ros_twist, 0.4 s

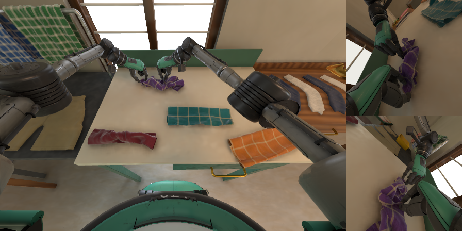R 666 55 890, 17 12 -98, 17 97 15, 0, tips 15 40 125, 16 53 126, 7 44 64, -10 41 57, -22 41 51. L 680 180 866, 14 -4 -99, -22 97 -7, 12, tips 15 -27 124, 15 -65 125, 6 -44 74, -10 -40 66, -21 -39 60. Base. Head 0 48. Camera 127 0 1293, 58 0 -82, 0 -100 0

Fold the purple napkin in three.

right_twist: {linear: {x: 0.000, y: 0.000, z: 0.000}, angular: {x: 0.00, y: 0.00, z: 0.00}}
right_gripper: {position: 0.000}
right_thumb: {thumb_x: 0.000, thumb_y: 0.000, thumb_z: 0.000}
right_index: {index_x: 0.000, index_y: 0.000, index_z: 0.000}
right_middle: {middle_x: 0.000, middle_y: 0.003, middle_z: -0.002}
right_ring: {ring_x: 0.001, ring_y: 0.004, ring_z: -0.003}
right_little: {little_x: -0.001, little_y: 0.003, little_z: -0.001}
left_twist: {linear: {x: 0.001, y: -0.008, z: -0.001}, angular: {x: 0.00, y: 0.00, z: 0.00}}
left_gripper: {position: 0.000}
left_thumb: {thumb_x: 0.001, thumb_y: -0.032, thumb_z: -0.009}
left_index: {index_x: 0.004, index_y: 0.031, index_z: -0.009}
left_middle: {middle_x: 0.002, middle_y: 0.000, middle_z: -0.011}
left_ring: {ring_x: 0.002, ring_y: 0.000, ring_z: -0.012}
left_little: {little_x: 0.002, little_y: -0.003, little_z: -0.010}
cmd_vel: {linear: {x: 0.000, y: 0.000}, angular: {z: 0.000}}
head: {pan: 0.00, tilt: 0.00}
